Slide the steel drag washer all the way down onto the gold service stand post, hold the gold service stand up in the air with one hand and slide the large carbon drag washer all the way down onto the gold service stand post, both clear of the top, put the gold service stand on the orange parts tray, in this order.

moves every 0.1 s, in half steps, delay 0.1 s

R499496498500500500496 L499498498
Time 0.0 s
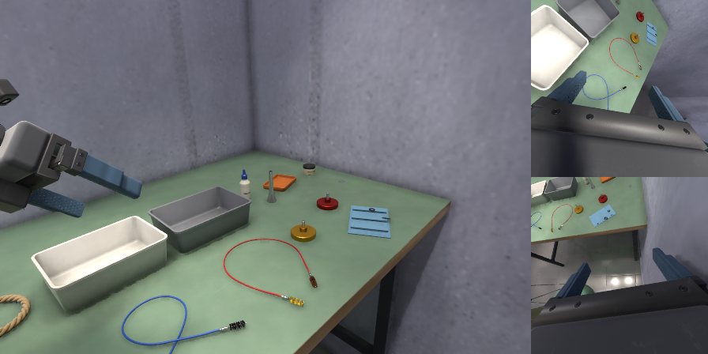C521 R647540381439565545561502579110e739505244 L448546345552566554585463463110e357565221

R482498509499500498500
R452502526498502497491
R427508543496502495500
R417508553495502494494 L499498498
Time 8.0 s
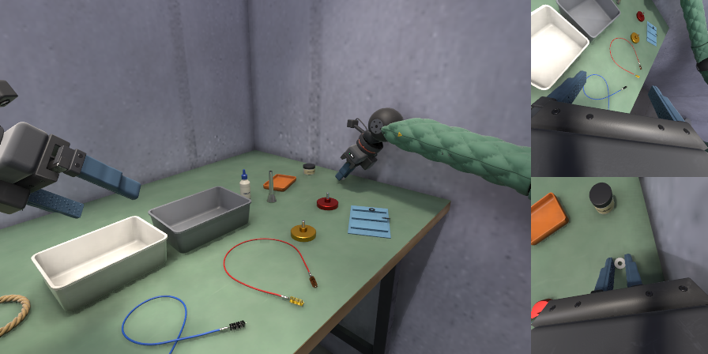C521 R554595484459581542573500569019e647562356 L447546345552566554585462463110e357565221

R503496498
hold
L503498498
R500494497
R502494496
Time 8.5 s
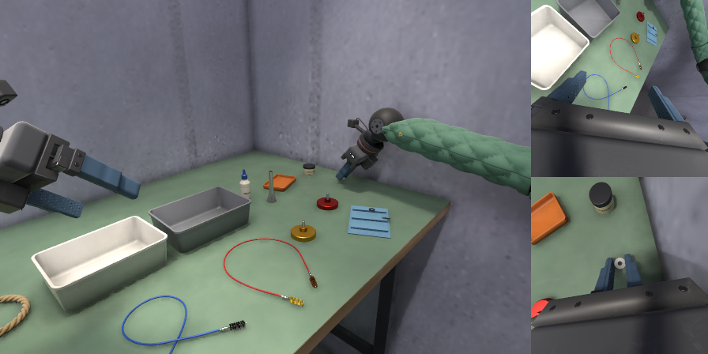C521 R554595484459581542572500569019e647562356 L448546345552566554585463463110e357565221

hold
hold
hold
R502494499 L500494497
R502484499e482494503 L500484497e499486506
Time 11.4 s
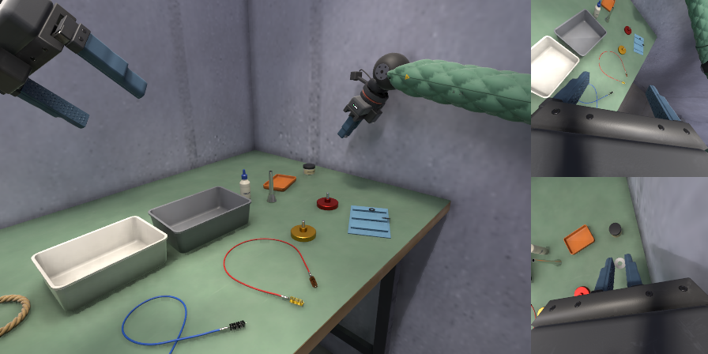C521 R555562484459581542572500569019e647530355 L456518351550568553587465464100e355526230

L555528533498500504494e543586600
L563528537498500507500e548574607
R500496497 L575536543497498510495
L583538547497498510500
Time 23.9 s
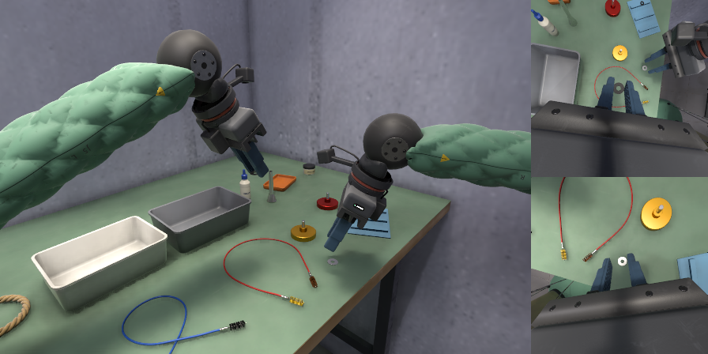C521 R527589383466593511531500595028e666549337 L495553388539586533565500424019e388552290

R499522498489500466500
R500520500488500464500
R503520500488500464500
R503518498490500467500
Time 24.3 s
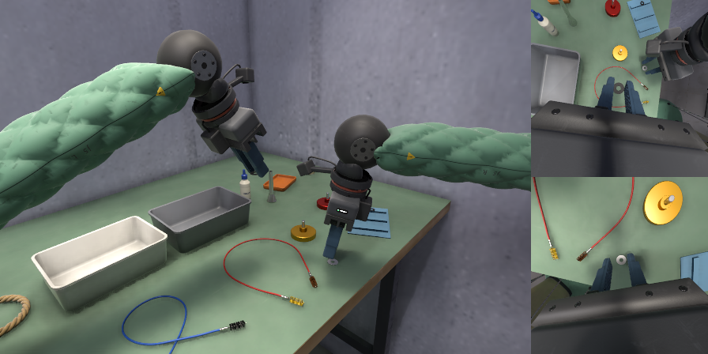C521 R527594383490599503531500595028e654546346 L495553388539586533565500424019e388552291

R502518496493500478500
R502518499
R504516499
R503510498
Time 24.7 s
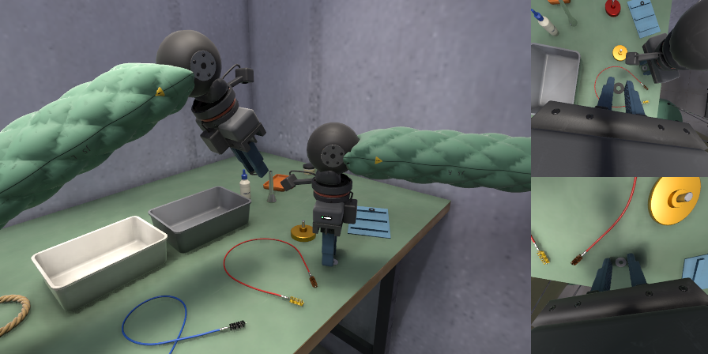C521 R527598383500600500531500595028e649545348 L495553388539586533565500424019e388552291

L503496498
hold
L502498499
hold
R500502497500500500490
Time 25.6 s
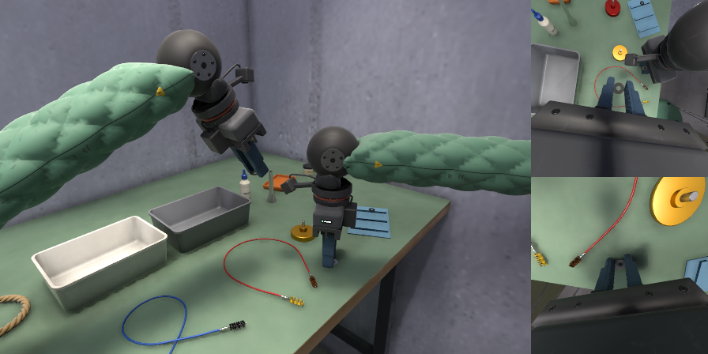C521 R527599383500600500531500595019e648546348 L495553388539586533565500424019e388552291

R502502499500502500490
R502502499501502502490
R503502498502500506500
R503500498504500512500
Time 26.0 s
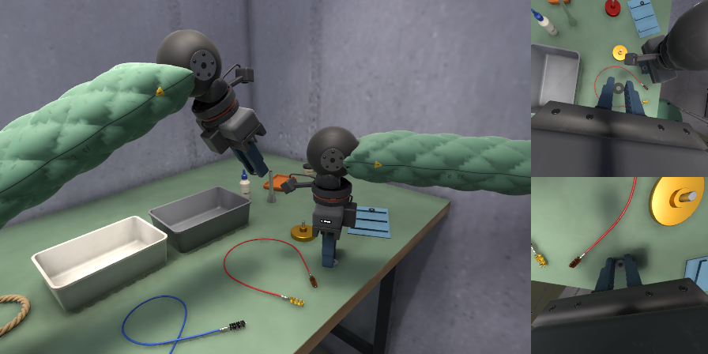C521 R527599383499600500532500595019e649546347 L495553388539586533565500424019e388552291

R503500498506500518500
R503500498507500522500
R502500499508500524500
R502500499508500524500
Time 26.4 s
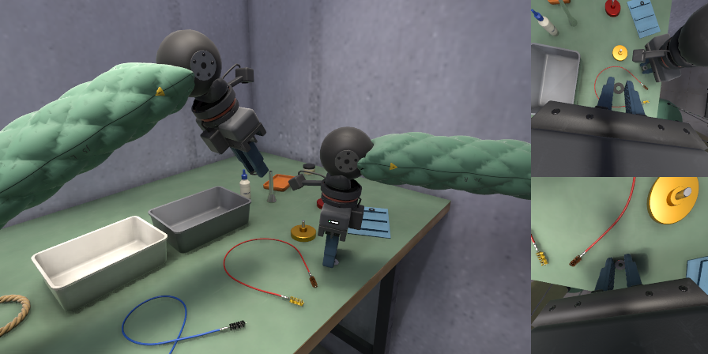C521 R527598383487599505532500595019e656548343 L495553388539586533565500424019e388552291

R500500497505500516500
hold
hold
R500500497504500515508
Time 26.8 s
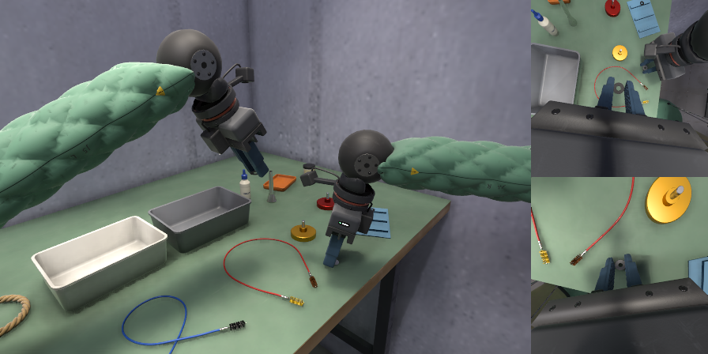C521 R527598383478597507532500595019e660550340 L495553388539586533565500424019e388552291

R502500499510500530500
R506500498512500536500
R505500496511500534500 L503496498
R503498498511500532500
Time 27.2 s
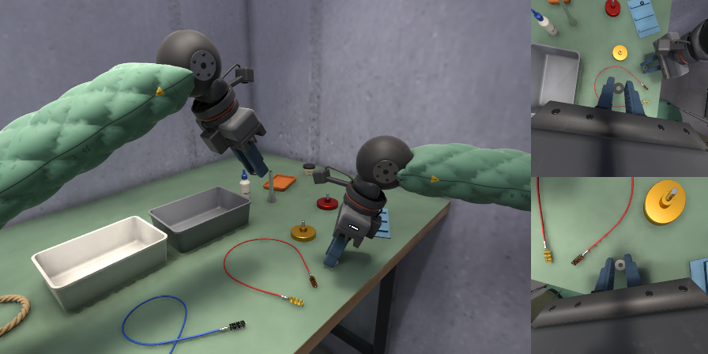C521 R527598383459590514532500595019e670555331 L495553388539586533565500424019e388552290

R503496498510500530500
R502490499506500518500
R502480499502500506500
R499462498500498500500
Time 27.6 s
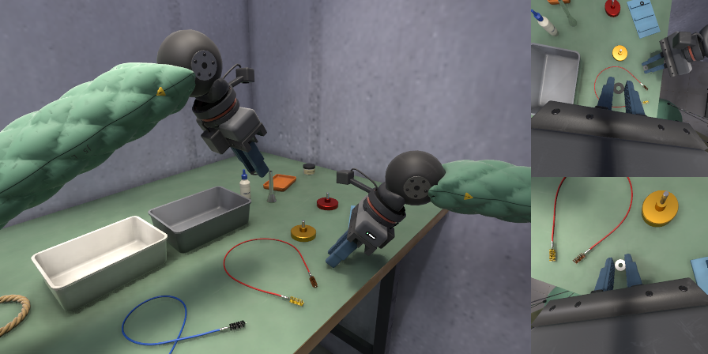C521 R528596383445581518532500595019e675557326 L495553388539586533565500424019e388552291

R500450503499496496500 L500498497
R488448527497492490500 L500496497
R473458553496490488500
R461470575496490488500
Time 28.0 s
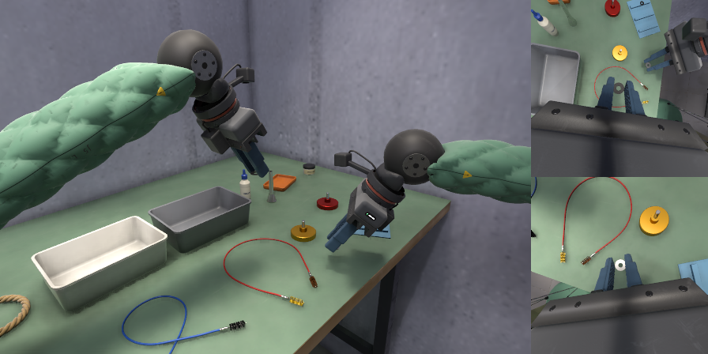C521 R526587387448584515528500596019e669551334 L495553388539586533565500424019e388552291

R459480581498492487500
R462482579499494488500
R468486567500494490500
R482502539500494493500
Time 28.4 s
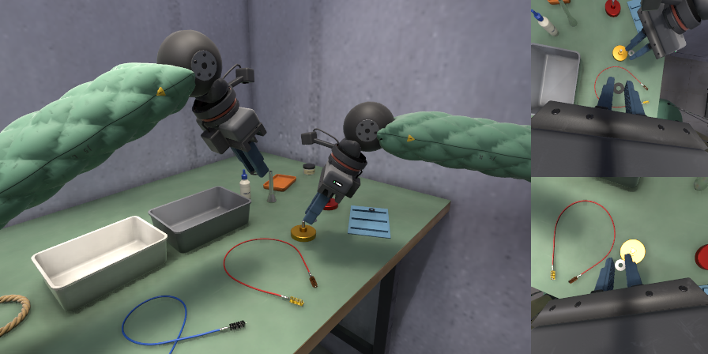C521 R517583406456589509521500598019e654546345 L495553388539586533565500424019e388552291

R494518515
R503516500
R503508498500500500500
R502502499 L503498498
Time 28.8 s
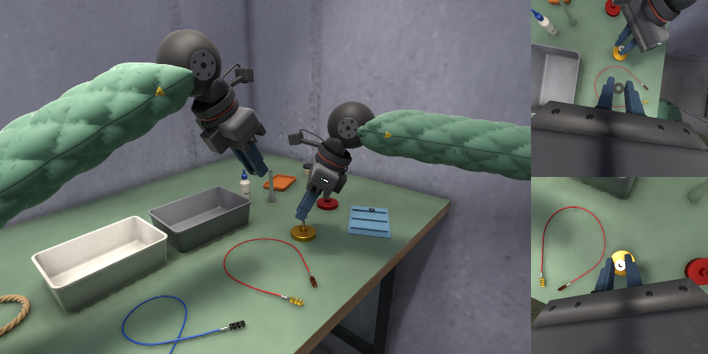C521 R516587408457590509520500598019e652546346 L495553388539586533565500424019e388552291

hold
hold
R502498499
hold
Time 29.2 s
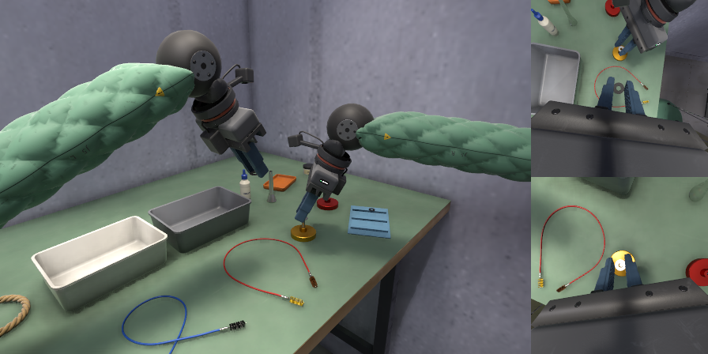C521 R515587408457590508520500598019e652546346 L495553388539586533565500424019e388552290

hold
R503500498 L502496499
R503504498
R502504499
R500504497
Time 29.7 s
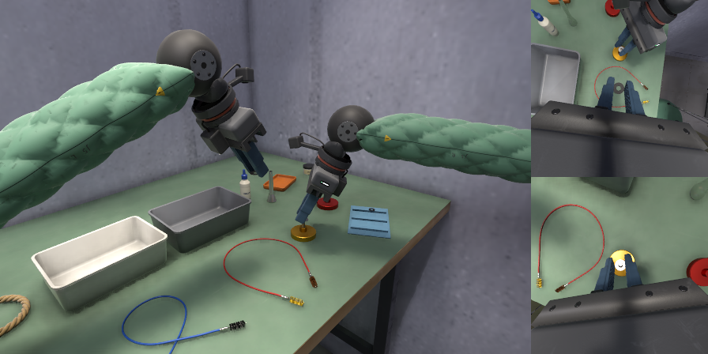C521 R516588408457590508520500598019e652547346 L495553388539586533565500424019e388552291

R500504497
R502504499
R502506499
R503510498
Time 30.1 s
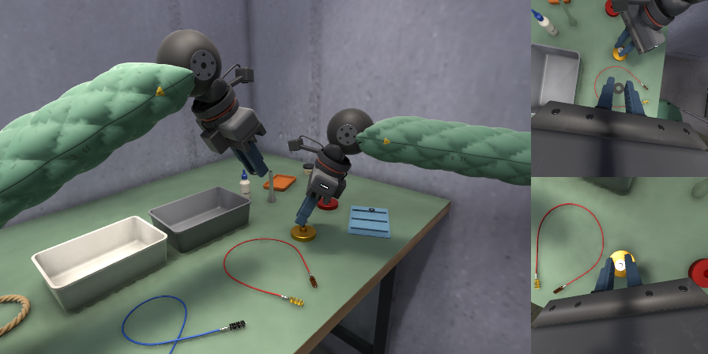C521 R515590408457590508520500598019e652547346 L495553388539586533565500424019e388552291

R503510498
R503508498
hold
hold
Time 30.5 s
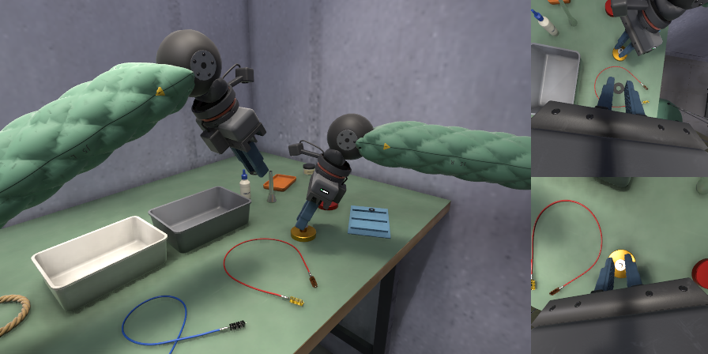C521 R516592408457590508520500598019e652548345 L495553388539586533565500424019e388552291

hold
R502496499500500500510
R502498499500500500506
hold
hold
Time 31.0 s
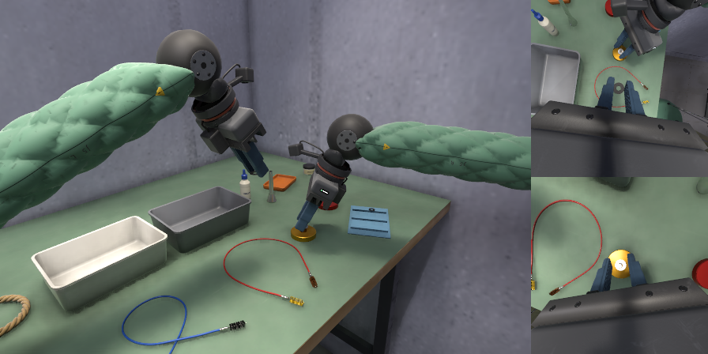C521 R515592408457590508520500598027e651548345 L495553388539586533565500424019e388552291

hold
hold
R500492497500500500504
R500484497
R503482498502500509527
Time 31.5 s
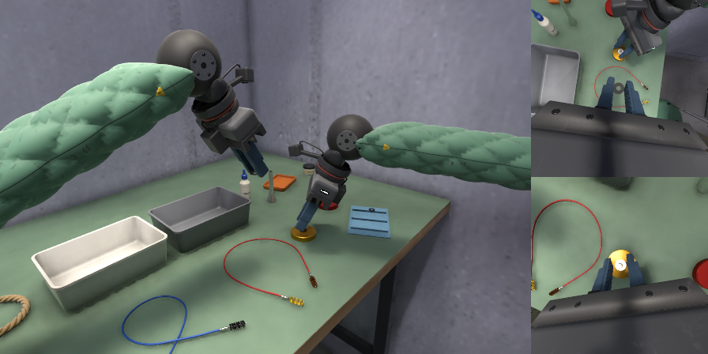C521 R515591408457590508520500598029e651548345 L495553388539586533565500424019e388552291

R508486497504500522500
R512492496507500532520
R510492497508500534500
R506498498507500535500
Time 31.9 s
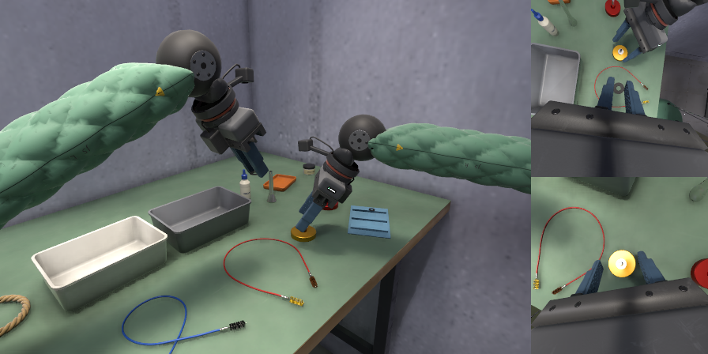C521 R517589407443581511519500598070e659553338 L495553388539586533565500424019e388552290

R499502498507500535500
R497512500506500531500
R500520500506500521500e504530475
R502526499504502512500
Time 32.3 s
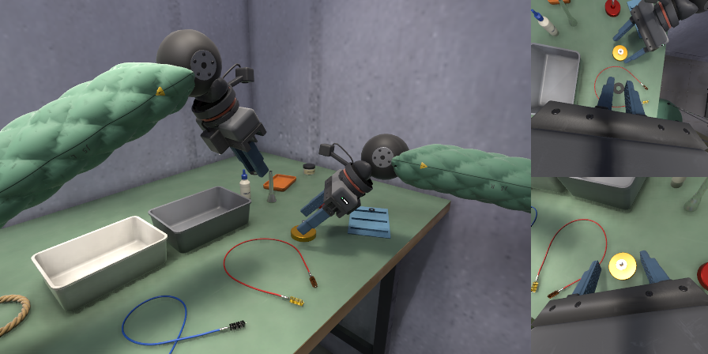C521 R516591408426566514519500598070e663561330 L495553388539586533565500424019e388552290

R499522498
R499516496500500503500
R500506497
hold
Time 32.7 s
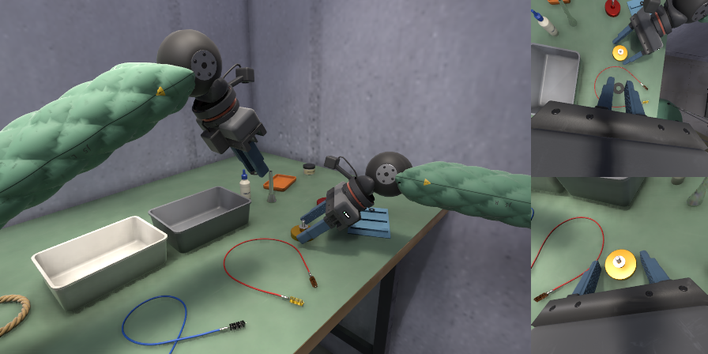C521 R516596407424563515520500598070e663563329 L495553388539586533565500424019e388552291

hold
R502498499
R502498499500500500460
R502496499500500500460
R502496499500500500460
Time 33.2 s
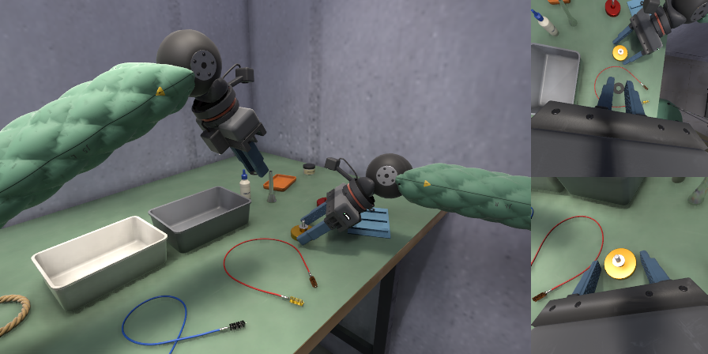C521 R516596408424563515520500598055e663563329 L495553388539586533565500424019e388552290

R502496499500500500490
R500496497500500500490
R502496496500500500490
hold
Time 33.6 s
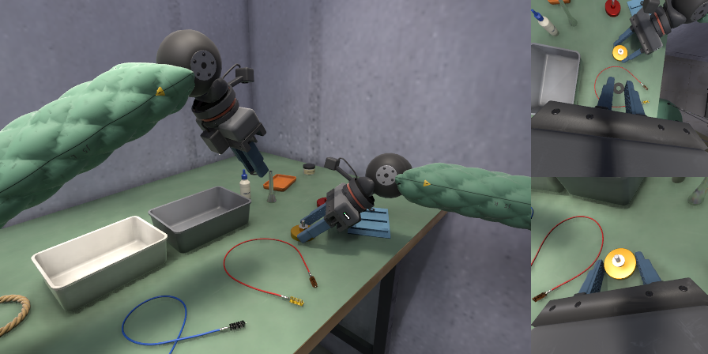C521 R516596407424563515520501598055e663563329 L495553388539586533565500424019e388552290

hold
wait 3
R502482499
R502466499
R500450497
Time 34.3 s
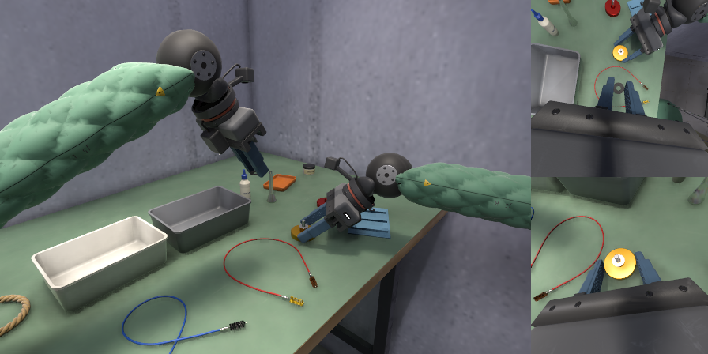C521 R516593408424563515520501598055e664562329 L495553388539586533565500424019e388552291

R499438496 L504498499
R499432498 L516498511
R499430498 L531498524
R500432497 L545500536500502500500
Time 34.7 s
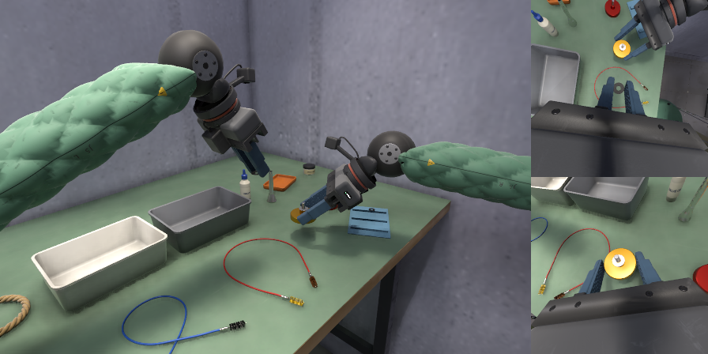C521 R516580407424563515520500598055e665557332 L498553391539586533565500424019e391553294

R500440497 L552500546
R500450497 L559500551501502502500
R500460497 L564502552501504502500
R502478499 L561504547
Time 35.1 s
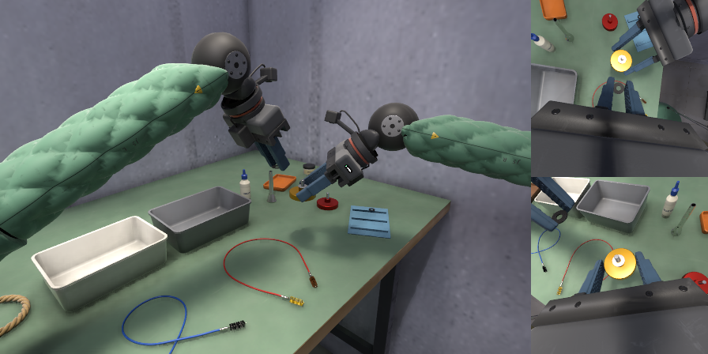C521 R516570407424563515520501598055e665553335 L510554402540586532563500423019e402554306

R500490497 L554510542
L535516526
L517520510
L503516500
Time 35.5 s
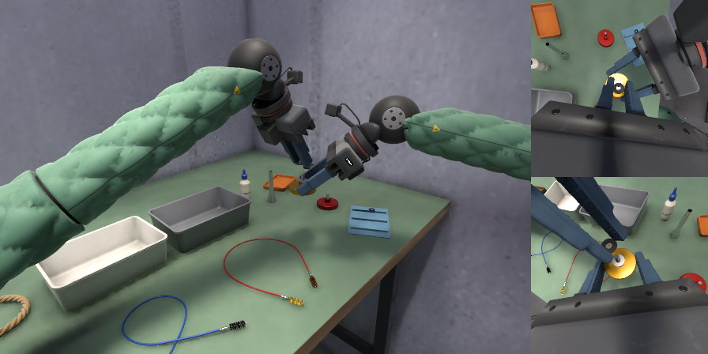C521 R516569407424563515520501598055e665553335 L518558408539586532563500422019e409556311

L499508498
hold
L500500497
hold
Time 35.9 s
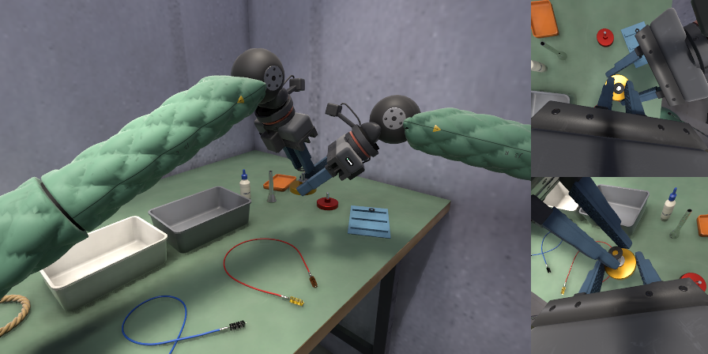C521 R516569407424563515520501598055e665553335 L518560408540586532563500422019e409556311

R500496497
L500496497500502500500
hold
hold
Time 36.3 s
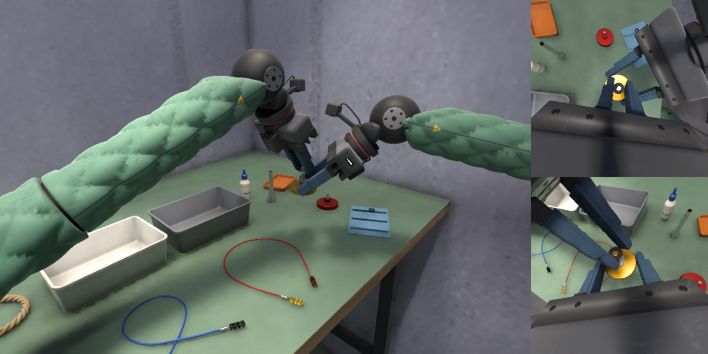C521 R516569407424563515520501598055e665553335 L518560408540586532562500422019e409556311

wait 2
L500502497
L502504496
L502502496
hold
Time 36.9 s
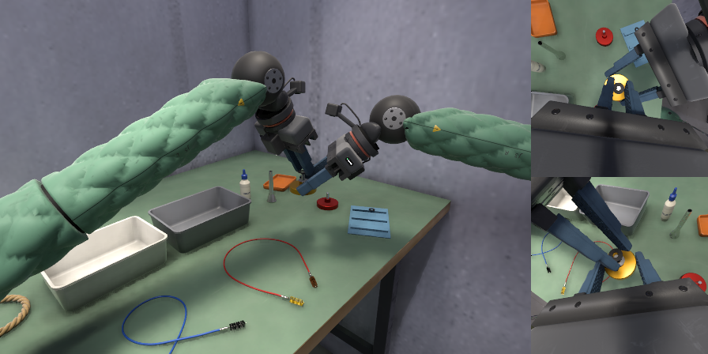C521 R516569407424563515520501598055e665553335 L519561408540586532562500422019e409557310

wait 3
L500498500
L502500499
L500502497
L500502497
L499504498
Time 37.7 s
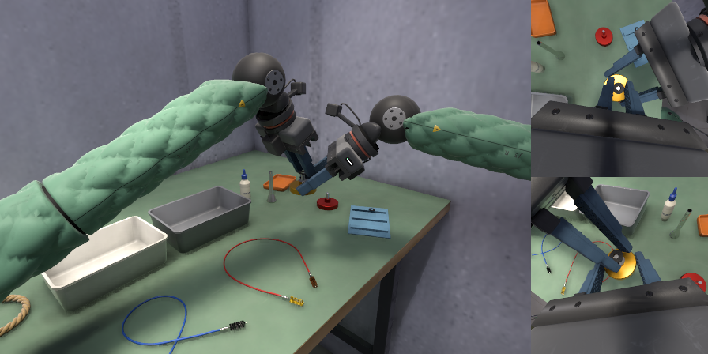C521 R516569407424563515520501598055e665553335 L519562408540586532562500422019e409557310

L500506497
L500506497
L500506497
L500506497
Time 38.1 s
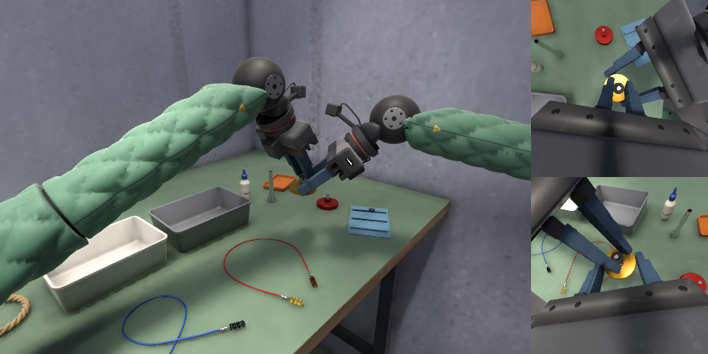C521 R516569407424563515520501598055e665553335 L519564408540586532562500422019e409558310

L500504497
hold
hold
L500500500500500500506
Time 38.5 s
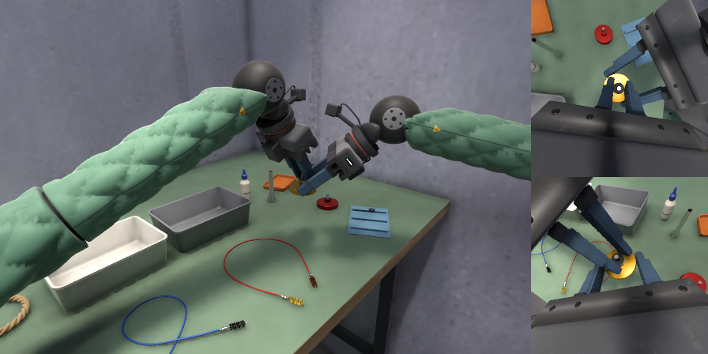C521 R516569407424563515520501598055e665553335 L519564408540586532562500422019e409558309

hold
L500498497
L500496497
L500496497500500500504
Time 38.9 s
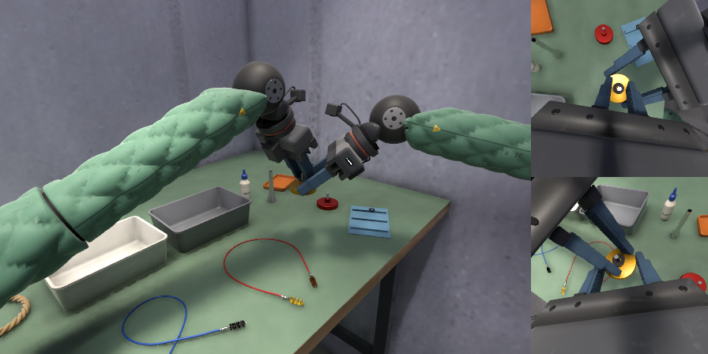C521 R516569407424563515520501598055e665553335 L519565408540586532562500422025e409558309

L500490497
L496478495500498500503
L484458485500494500500
L467444470500492500503
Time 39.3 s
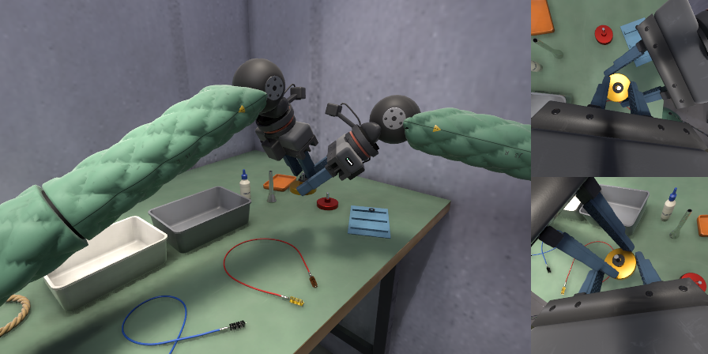C521 R516569407424563515520501598055e665553335 L517561407539586533564500423032e408557309

L443448451500490500500e458490471
R498496501 L426466435500488500504
R500498517502502499500 L421476429498486501500
R503498538502504499500 L417478427498488501504
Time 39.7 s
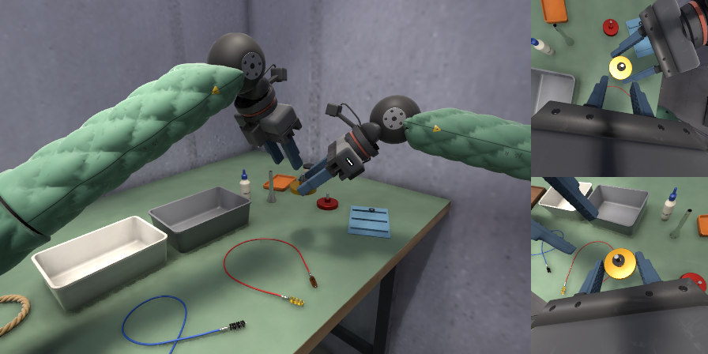C521 R516569408424563515520500598055e665553336 L505553396537586536569500428039e395554299

R506500561500506500500 L421478429498488501500
R509502578501508502500 L424480432498488501500
R512502592501512502500 L437482443498490501500
R513502600500512500500 L451484455500492500500
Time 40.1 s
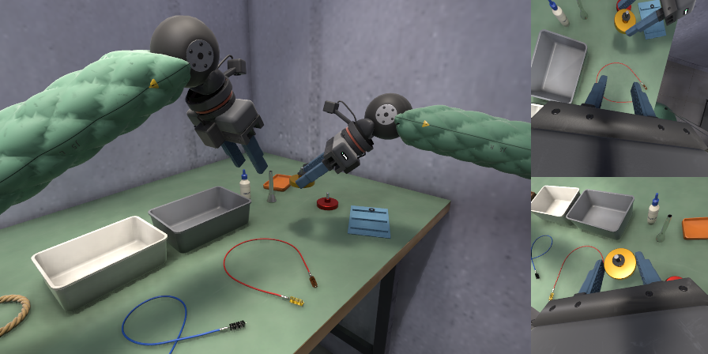C521 R517570422425563519525500597055e660552339 L488549382533586538576500435043e381549284

R510502603500512500500 L475490474
R507504602500512500500 L493496490
R501508604502514499500 L502498499498500501500
R496510604502514499500
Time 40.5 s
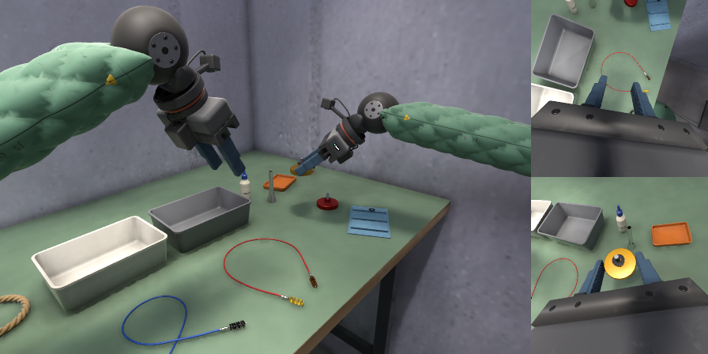C521 R518571448427563526534501594055e649549346 L483548378532587539577500437043e378547280

R484516598503512500500
R474518595503512500500 L502496496
R466524588500514500500
R463526588500514500500
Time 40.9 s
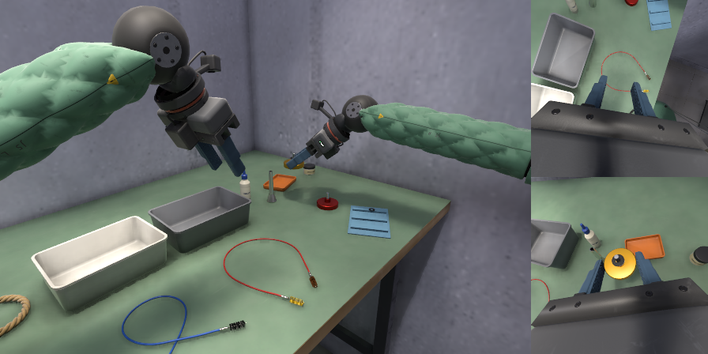C521 R514576466429563531540500591055e632547352 L483548377531587539577500437043e378547280

R465530577502512499500
R471532562502510499500
R485530534
R497528510
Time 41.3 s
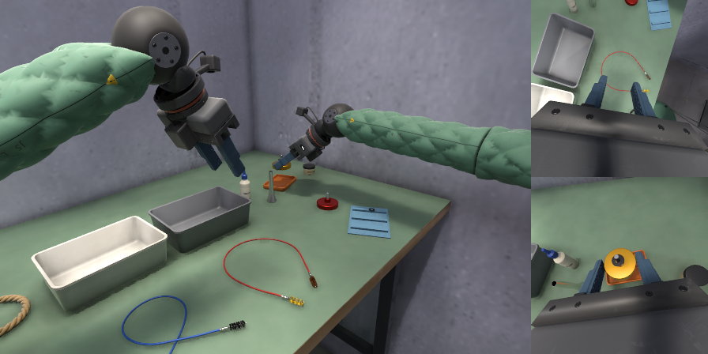C521 R507583482432563536547501588055e616544356 L483548378532587539577500436043e378547280

R503518498
R502506496 L503496498
R500502497
hold
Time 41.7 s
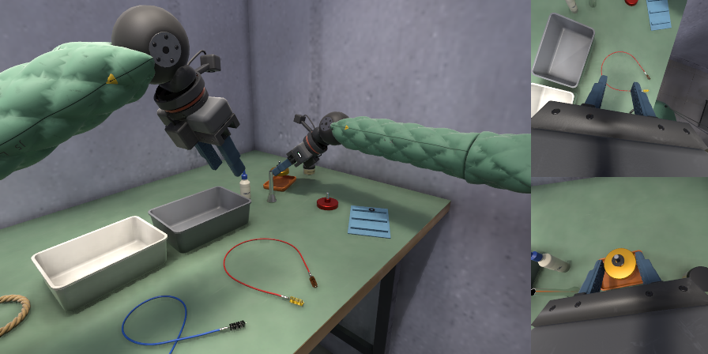C521 R507587482432563537548500588055e615545356 L483548377531587539577500437043e378547280

hold
hold
hold
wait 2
L506496498
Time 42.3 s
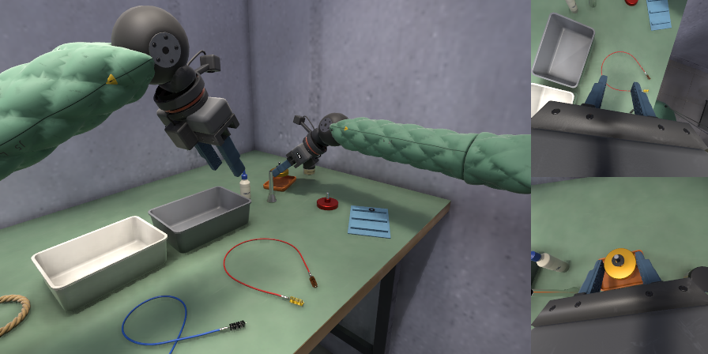C521 R506588482432563537547500588055e615545356 L483548377532587539577500437043e378547280

L507496500
hold
hold
hold
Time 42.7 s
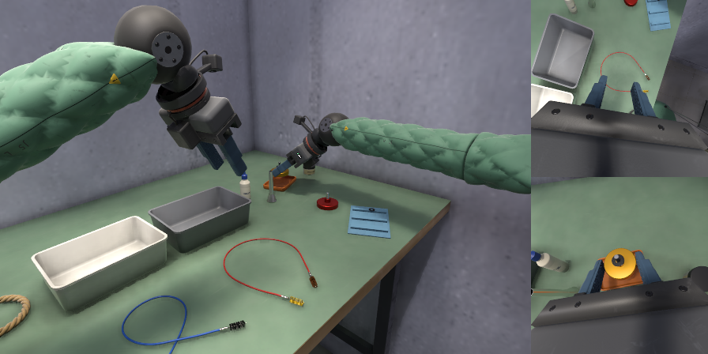C521 R507588482432563537548500588055e615545356 L484548378532587539577500437043e378548281

R502500493
R503508490
R504516492
R504518495
R503518498
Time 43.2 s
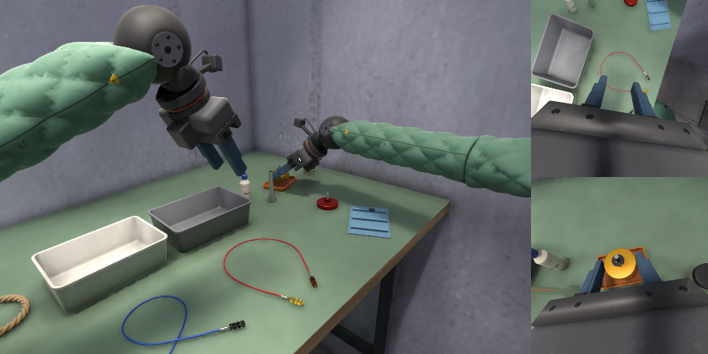C521 R507591481432563537547500588055e615547355 L484548378532587539577500437043e378548281

R502516499
R502512496
R502508496
hold
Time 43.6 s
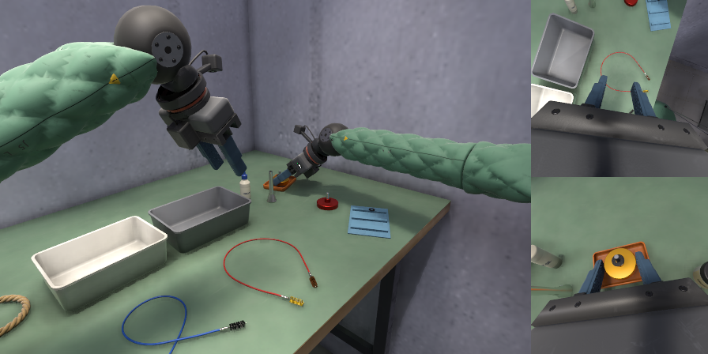C521 R507595481432563537547500588055e613549354 L484548378532587539577500437043e378548281

hold
R503496498
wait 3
R503496498500500500510
R503496498500500500507
hold
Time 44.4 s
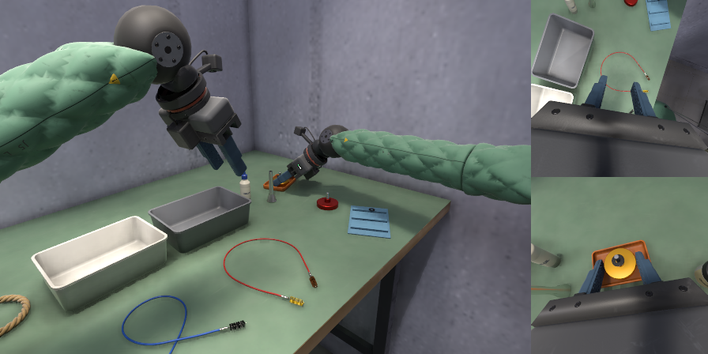C521 R507595481432563537547500588062e613549354 L484548378532587539577500437043e378548281

hold
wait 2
R500488497
R502478496
R504460495500500497503
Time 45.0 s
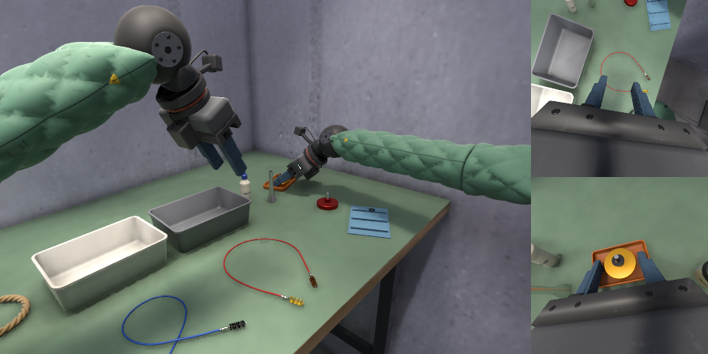C521 R506594481432563537547500588062e614548355 L484548378532587539577500437043e378548281

R505438494496500491500
R507422480492500486500
R511420454491500482500
R516428435490500480504
